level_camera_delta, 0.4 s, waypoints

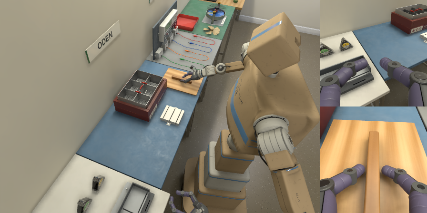R 181 1113 1233, -75 59 31, 38 0 92, 25, tips 0 -22 146, 0 20 146. L 69 891 288, -63 34 70, 74 0 67, 18, tips 0 18 146, 0 -17 146. Base. Camera 1150, 1 76 65, 100 -1 0

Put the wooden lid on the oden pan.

R500505500500500500477t500512497i500486497 L499500500500500500501i500500499 B500500500
